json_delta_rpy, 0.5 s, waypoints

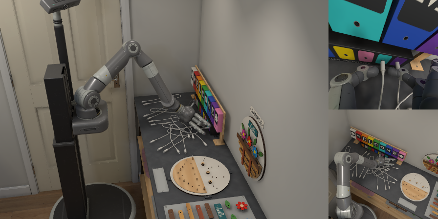R 765 6 888, 79 -18 -58, -3 -96 27, 21, tips 0 -23 158, 30 124 158, 0 21 161, -30 122 159. Base. Camera 215 -1890 2144, 13 85 -50, 99 -16 -1

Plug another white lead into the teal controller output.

{"arm": {"position": {"x": -0.2, "y": -0.9, "z": -0.2}, "rotation": {"roll": 0.0, "pitch": -0.1, "yaw": 0.0}, "grip": 0.07, "thumb": {"thumb_x": 0.0, "thumb_y": 5.0, "thumb_z": 0.0}, "index": {"index_x": 0.0, "index_y": 1.0, "index_z": -1.0}, "middle": {"middle_x": 0.0, "middle_y": -6.8, "middle_z": 0.0}, "ring": {"ring_x": 0.0, "ring_y": 3.4, "ring_z": -3.3}}}
